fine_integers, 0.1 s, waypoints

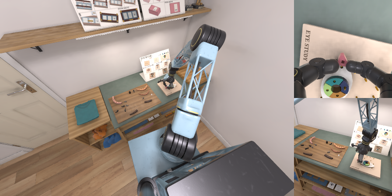R 659 -322 51, 0 10 -100, 96 29 3, 11, tips 0 -19 158, 30 113 166, 0 15 160, -30 113 166. Camera 8 177 905, 55 -21 -81, -36 -93 0
65854,-32234,5098,-18383,-24754,-1204,1091,0,-1907,15794,3034,11258,16589,0,1514,16005,-3034,11273,16636

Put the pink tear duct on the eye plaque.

65862,-32230,4821,-18445,-24760,-1164,0,0,-1308,15481,3034,11205,16625,0,674,15589,-3034,11227,16669
